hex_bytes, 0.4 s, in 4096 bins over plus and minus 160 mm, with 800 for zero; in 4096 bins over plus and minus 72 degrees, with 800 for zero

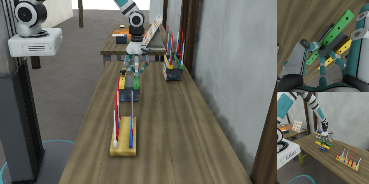R -4 405 1153, 0 100 0, -96 0 29, 35, tips 0 -25 146, 113 -37 129, 15 21 147, -15 20 147, -112 -36 130. Base. Camera 561, 1 42 91, 100 -2 0

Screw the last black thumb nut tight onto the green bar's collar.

7FF8038047FE8027CCEC98008467FB8008008007CA7B580283D7BA803800800800800800800
